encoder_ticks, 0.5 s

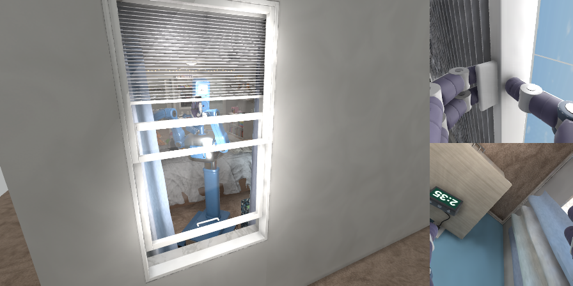R joints 161 0 79 0 -82 -90, 546 -226 1243, 0 0 -100, 0 100 0, 126, tips 0 -75 146, 12 74 147, -12 74 147. L joints 160 -7 82 -144 -77 130, 648 287 1630, 42 47 78, 51 59 -63, 16, tips 0 12 142, 12 -21 147, -12 -21 147. Torso joints 740. Camera 1686 832 1700, -88 -39 -27, -39 92 -3
3885,2048,2946,2048,1118,1024,126,0,-75,146,12,74,147,-12,74,147,3872,1970,2981,410,1175,3527,16,0,12,142,12,-21,147,-12,-21,147,740

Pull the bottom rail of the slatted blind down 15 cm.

3884,2048,2944,2049,1118,1024,126,0,-75,146,12,74,147,-12,74,147,3864,1975,2983,393,1161,3535,24,0,17,142,12,-23,146,-12,-23,146,740
